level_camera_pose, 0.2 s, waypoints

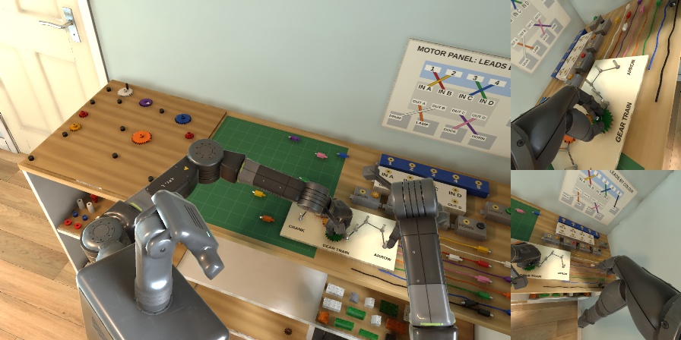R 364 734 540, 0 100 0, 75 0 67, 96, tips 15 -12 123, 21 106 124, 4 106 125, -13 107 122, -28 104 102. L 283 1018 736, 0 100 0, -87 0 -49, 10, tips 15 -33 124, 24 -57 126, 7 -57 125, -10 -43 58, -21 -41 52. Base. Camera 1058, 3 72 69, 100 -4 0
R591684385500600500575500567096t500500500i500500500m500500500r500500500l500500500 L571755434500600500413500451010t500500500i500500500m500500500r500500500l500500500 B500500500

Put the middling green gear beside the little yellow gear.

L571756434500600500413500451010t500501500i500499500m500499500
